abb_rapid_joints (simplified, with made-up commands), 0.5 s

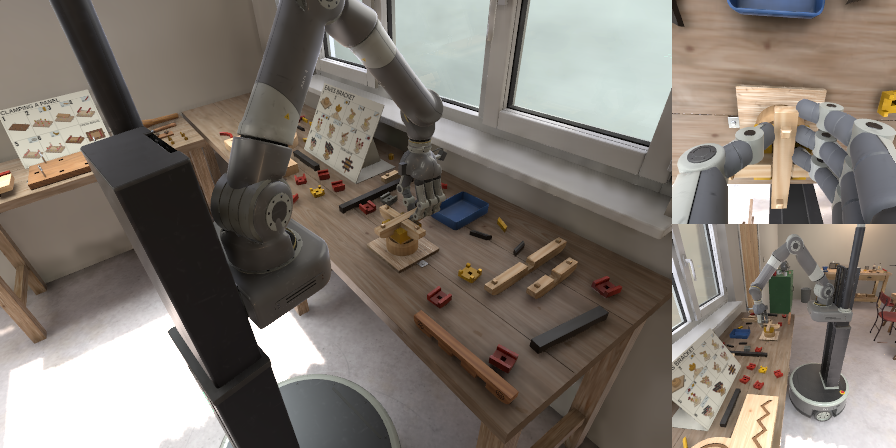R joints -17 34 -17 111 -3 51 78, 535 14 117, -11 -5 -99, -13 -99 6, 18, tips 0 -21 175, 30 21 178, 0 21 177, -30 21 178. Torso joints 794. Base. Camera -184 -590 754, 47 66 -58, 76 -64 -11
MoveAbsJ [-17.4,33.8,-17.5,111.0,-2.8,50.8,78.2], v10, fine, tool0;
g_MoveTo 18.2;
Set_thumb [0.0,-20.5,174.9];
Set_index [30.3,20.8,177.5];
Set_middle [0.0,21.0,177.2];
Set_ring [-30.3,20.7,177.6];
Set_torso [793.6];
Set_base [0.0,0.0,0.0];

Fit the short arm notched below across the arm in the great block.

MoveAbsJ [-17.4,33.5,-17.5,111.0,-3.0,51.1,78.1], v10, fine, tool0;
g_MoveTo 25.0;
Set_thumb [0.0,-25.1,175.3];
Set_index [30.3,24.7,177.8];
Set_middle [0.0,24.6,177.6];
Set_ring [-30.3,24.4,177.7];
Set_base [0.1,0.0,0.0];
